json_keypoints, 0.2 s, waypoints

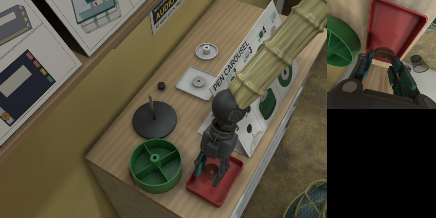R 529 309 92, 0 39 -92, -100 0 0, 47. Camera 343 685 1001, 38 -44 -81, -83 -55 -9
{"arm": {"points": [529.3, 262.2, 202.7, 562.8, 309.3, 92.3, 495.6, 309.4, 92.4]}}

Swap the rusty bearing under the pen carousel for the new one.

{"arm": {"points": [525.2, 259.8, 187.2, 553.3, 306.8, 76.7, 496.9, 306.9, 76.8]}}
